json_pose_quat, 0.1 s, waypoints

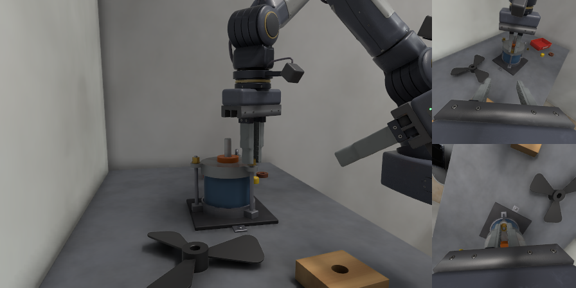R 493 -219 124, 0 0 -100, 95 32 0, 13. L 443 -35 157, 35 -77 -53, -91 -41 0, 56. Base. Camera 790 266 235, -42 -90 -15, -91 42 -1
{"right": {"position": [0.493, -0.219, 0.124], "rotation": [0.001, 0.585, 0.811, 0.001], "gripper": 0.013}, "left": {"position": [0.443, -0.035, 0.157], "rotation": [0.262, 0.735, -0.474, 0.407], "gripper": 0.056}, "base": [0.000, 0.000, 0.000]}

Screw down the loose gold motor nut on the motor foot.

{"right": {"position": [0.493, -0.219, 0.125], "rotation": [0.000, 0.690, 0.724, -0.003], "gripper": 0.000}}
